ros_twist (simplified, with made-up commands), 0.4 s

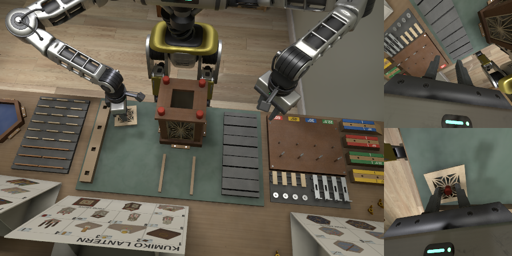R 336 -200 861, 0 0 -100, 98 19 0, 34. L 412 286 1085, 0 0 -100, -72 -70 0, 38. Base. Camera 822 78 1746, -45 -1 -89, -8 100 3

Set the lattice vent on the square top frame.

right_twist: {linear: {x: 0.000, y: 0.000, z: 0.020}, angular: {x: 0.00, y: 0.00, z: 0.00}}
right_gripper: {position: 0.000}
left_twist: {linear: {x: 0.000, y: 0.000, z: 0.000}, angular: {x: 0.00, y: 0.00, z: 0.00}}
left_gripper: {position: 0.038}
cmd_vel: {linear: {x: 0.000, y: 0.000}, angular: {z: 0.000}}
